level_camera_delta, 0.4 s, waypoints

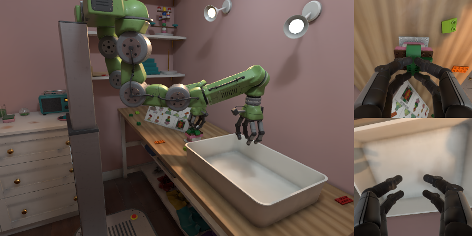R 305 346 822, 0 100 0, -35 0 94, 41, tips 18 -28 147, 18 29 147, -18 28 146, -18 -28 146. L 127 451 1243, -8 98 19, -89 1 -46, 2, tips 18 9 146, 18 -9 146, -18 -10 147, -18 10 147. Base. Camera 562, 1 31 95, 100 -3 0

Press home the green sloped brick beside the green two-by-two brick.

R500500500500500500501t500500500i500500500m500499500r500500500 L498521501500500501504t501501502i500497502m500500500r500500500
